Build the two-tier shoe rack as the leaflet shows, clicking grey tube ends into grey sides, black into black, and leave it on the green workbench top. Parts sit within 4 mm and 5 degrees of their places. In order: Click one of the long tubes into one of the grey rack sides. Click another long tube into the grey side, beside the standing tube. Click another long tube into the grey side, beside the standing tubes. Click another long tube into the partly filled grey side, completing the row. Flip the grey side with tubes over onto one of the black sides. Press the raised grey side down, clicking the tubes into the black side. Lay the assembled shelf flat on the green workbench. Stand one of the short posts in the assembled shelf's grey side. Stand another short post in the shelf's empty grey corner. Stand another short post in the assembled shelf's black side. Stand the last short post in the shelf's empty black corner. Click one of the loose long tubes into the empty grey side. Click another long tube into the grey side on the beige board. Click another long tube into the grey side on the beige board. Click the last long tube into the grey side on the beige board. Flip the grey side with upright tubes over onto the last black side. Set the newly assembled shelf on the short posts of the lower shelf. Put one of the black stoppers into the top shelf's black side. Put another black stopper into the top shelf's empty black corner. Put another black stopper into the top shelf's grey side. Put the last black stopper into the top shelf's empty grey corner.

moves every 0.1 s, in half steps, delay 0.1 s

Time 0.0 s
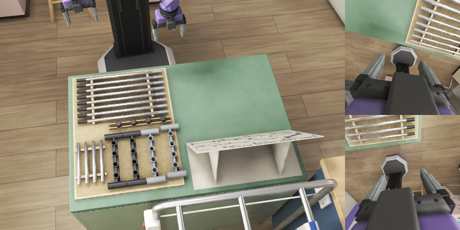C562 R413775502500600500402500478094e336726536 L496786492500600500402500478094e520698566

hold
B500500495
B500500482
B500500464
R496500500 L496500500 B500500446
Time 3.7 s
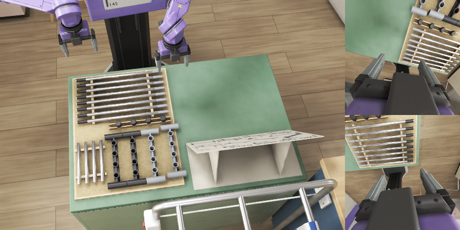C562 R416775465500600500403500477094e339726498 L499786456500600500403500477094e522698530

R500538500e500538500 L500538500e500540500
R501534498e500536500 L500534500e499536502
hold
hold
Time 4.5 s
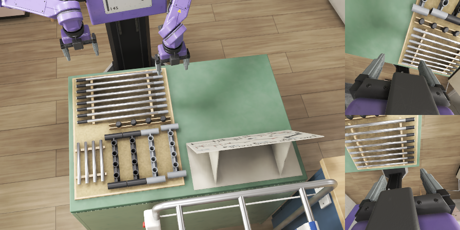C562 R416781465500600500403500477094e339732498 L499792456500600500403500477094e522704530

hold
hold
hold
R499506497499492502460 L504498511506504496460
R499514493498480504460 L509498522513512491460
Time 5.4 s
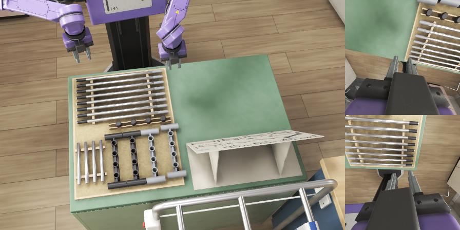C562 R415787462496600496411495454030e340735495 L503791463512598514401513490020e518704529

R494558462492424503500e489552477 L533488574554546462500
R493556450495426497500e482560482 L532488571557546465500
R489546437494440484500 L528490567558546468500
R487532427497456474500 L522492560560546473500
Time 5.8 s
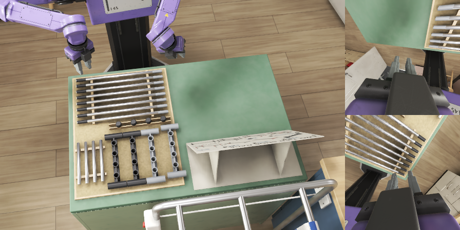C562 R415797455497600491440491420030e337744491 L508789476539585536408532524020e511705527

R485514430497478470500 L515498547560548478500
R487504445498492472500 L506504534559550484500
R493498468498502481500 L491518509556552494500e477534451
L477532484551552505500
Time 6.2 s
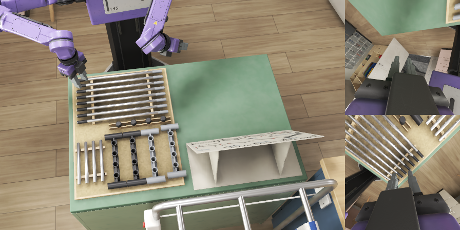C562 R412800444515598491451499413030e333751494 L510789483560564547424528559020e505709521

L456548450540552517500
L438562421528552529500
L422570395513550537500
L415576383501546543500e516586430
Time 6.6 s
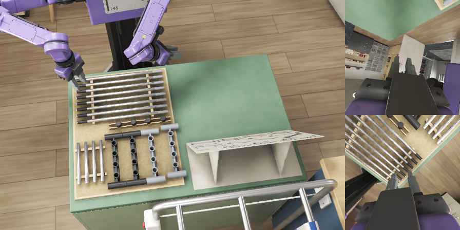C562 R412799443517598490450500413030e332751494 L502797475568561542445504584020e504720509

R500500500 L411576372489542546500
L411576368482538547500
L410574365474536545500
L413572369471534541500
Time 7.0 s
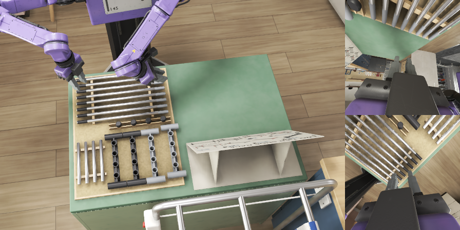C562 R412799443517598490450500413030e332752494 L487810453558578523468496595020e505736498

L421572384471530537500
L437570405476524531500
L460558436483516521500e495554482
L478544463489508513500
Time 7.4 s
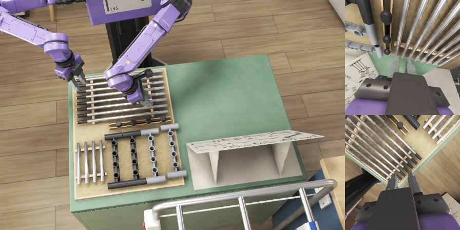C562 R412799443517598490450500413030e332752494 L475822434543590503484505599020e502748494

L490524484
hold
hold
hold
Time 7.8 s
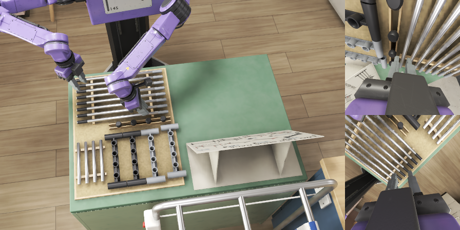C562 R412799443517598490450500413030e332751494 L473827431540592499486507599020e502751493

hold
hold
hold
L500510500
L500520500
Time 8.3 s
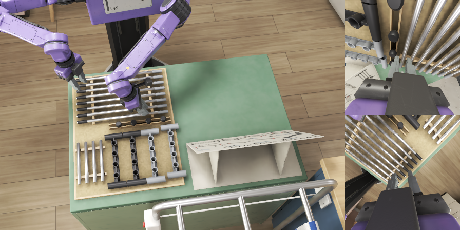C562 R412799443517598490450500413030e332751494 L473827431540592498486508599020e502751493

L499536502498502499500
L499544502
L501544503
L501534503499500502500
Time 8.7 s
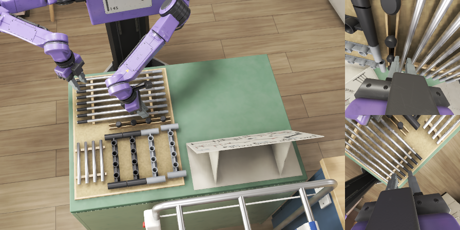C562 R412799443517598490450500413030e332751494 L473834431540592498487509599020e501754492

L500518500
L500508500499500502480
L500502500
hold
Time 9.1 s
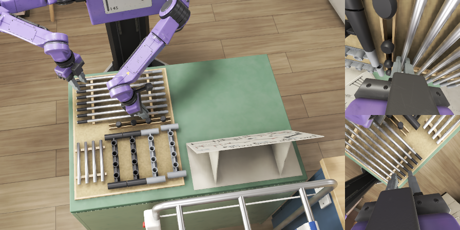C562 R412799443517598490450500413030e332751494 L473836431539592497486509599012e501755492

hold
L500500500
L500492500
L500480500
L500458496
L500438491495496502500e512468508
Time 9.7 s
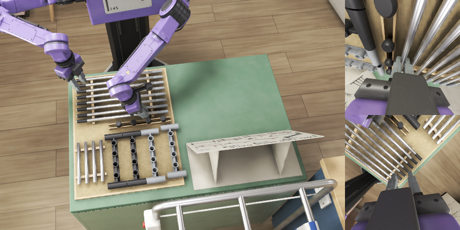C562 R412799443517598490450500413030e332751494 L473833431539592497486509599011e502753493

L499422475486492511500e522458509
L499414457473486518500e532452511
L498408435460478527500e538448514
L500404418451472532500e540452515
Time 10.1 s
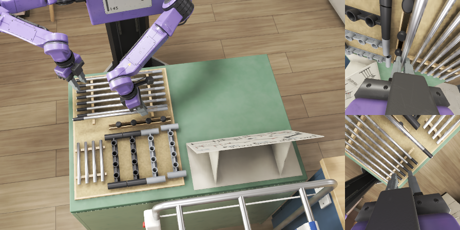C562 R412799443517598490450500413030e332752494 L472819425532594487478520595011e506745494

L502404410444470537500
L504406409442468541500
L510408411441468543500
L514410416443468544500
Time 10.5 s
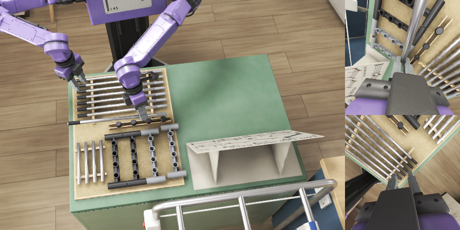C562 R412799443517598490450500413030e332751494 L473803409516591461454542578011e513737497

L520416418445466544500
L524422423448464544500
L530432428450462544500e527476518
L535442433451462545500
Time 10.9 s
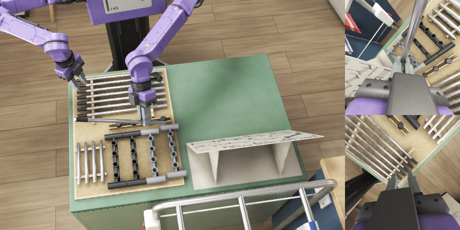C562 R412799443517598490450500413030e332751494 L477789395505577436428547551011e518732501

L542458436451460545500
L548472439453458546500
L555494442458454544500e475494501
L559512447461450543500e466508492
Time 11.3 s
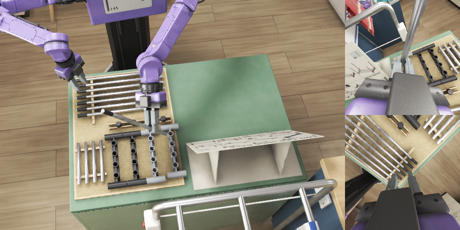C562 R412799443517598490450500413030e332751494 L485783385505558418408535518011e517729502

L566536452465444541500e458528482
L568554455466440537500e453546473
L569570463471440533500e455566465
L564576469474442525500e460582463
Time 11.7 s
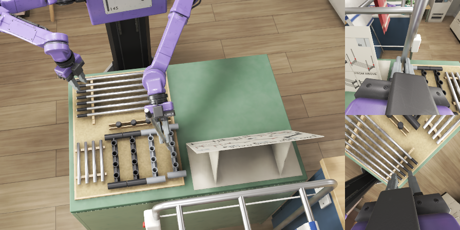C562 R412799443517598490450500413030e332751494 L496791377522544413403512481011e511736498

L550570480480454519500
L533554487488466512500
L518530495493480505500
hold
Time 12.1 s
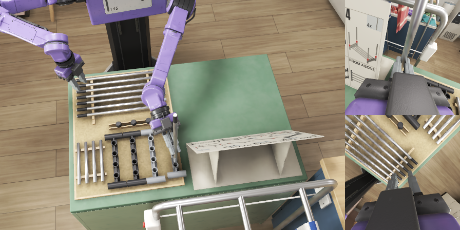C562 R412799443517598490450500413030e332752494 L503801374538539416409501459011e506747494

hold
hold
hold
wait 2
L500518500499500502500
